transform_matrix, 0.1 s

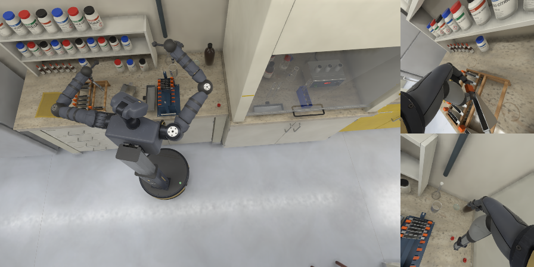R 599 -118 478, 0 0 -100, 100 0 0, 96, tips 15 -12 123, 21 106 124, 4 106 125, -13 107 122, -28 104 102. L 453 546 233, 0 0 -100, -42 -91 0, 9, tips 15 -29 124, 15 -61 125, 6 -45 65, -10 -41 58, -22 -41 52. Base. Camera -382 -475 1690, 35 7 -93, 18 -98 -1
right matrix: -0.001 1.000 -0.001 0.599 1.000 0.001 -0.001 -0.118 -0.001 -0.001 -1.000 0.478; gripper: 0.096; thumb: 0.015 -0.012 0.123; index: 0.021 0.106 0.124; middle: 0.004 0.106 0.125; ring: -0.013 0.107 0.122; little: -0.028 0.104 0.102
left matrix: 0.909 -0.417 0.000 0.453 -0.417 -0.909 0.004 0.546 -0.002 -0.004 -1.000 0.233; gripper: 0.009; thumb: 0.015 -0.029 0.124; index: 0.015 -0.061 0.125; middle: 0.006 -0.045 0.065; ring: -0.010 -0.041 0.058; little: -0.022 -0.041 0.052
base: 0.000 0.000 0.000

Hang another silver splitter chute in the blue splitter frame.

right matrix: -0.001 1.000 0.000 0.599 1.000 0.001 0.000 -0.119 0.000 0.000 -1.000 0.478
left matrix: 0.781 -0.624 0.001 0.475 -0.624 -0.781 0.004 0.484 -0.002 -0.004 -1.000 0.238; gripper: 0.000; thumb: 0.016 -0.037 0.122; index: 0.016 -0.054 0.123; ring: -0.010 -0.041 0.057; little: -0.021 -0.040 0.053
